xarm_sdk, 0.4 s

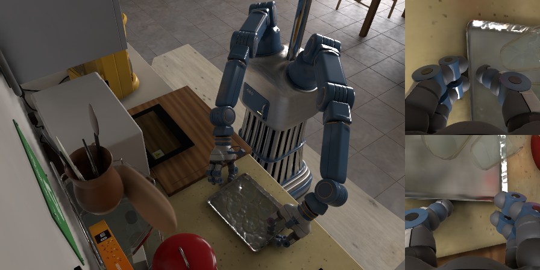R 609 328 25, 39 62 -69, 86 2 50, 49, tips 0 -36 116, 15 36 117, -15 35 117. L 597 588 18, 63 -18 -75, 8 -95 30, 8, tips 0 16 116, 15 -15 118, -15 -14 117. Camera 1062 863 988, -38 -57 -73, -83 56 0
right.set_servo_cartesian([609.2, 327.8, 24.7, 143.8, -31.7, 112.3])
right.set_gripper_position(364)
right.move_thumb(0.0, -36.1, 116.3)
right.move_index(15.4, 35.5, 117.3)
right.move_middle(-15.1, 35.4, 117.5)
left.set_servo_cartesian([597.1, 587.7, 18.1, 158.6, -36.0, 17.5])
left.set_gripper_position(57)
left.move_thumb(0.0, 16.0, 115.8)
left.move_index(15.2, -14.7, 117.5)
left.move_middle(-15.4, -14.0, 117.0)

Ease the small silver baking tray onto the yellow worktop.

right.set_servo_cartesian([611.6, 314.3, 23.7, 143.4, -32.0, 112.1])
right.set_gripper_position(370)
right.move_thumb(0.0, -36.6, 117.1)
right.move_index(15.3, 35.5, 117.3)
right.move_middle(-15.5, 35.6, 117.5)
left.set_servo_cartesian([597.5, 597.4, 18.2, 158.3, -35.8, 17.7])
left.set_gripper_position(35)
left.move_thumb(0.0, 16.3, 116.2)
left.move_index(15.2, -15.0, 117.7)
left.move_middle(-16.2, -8.8, 114.2)
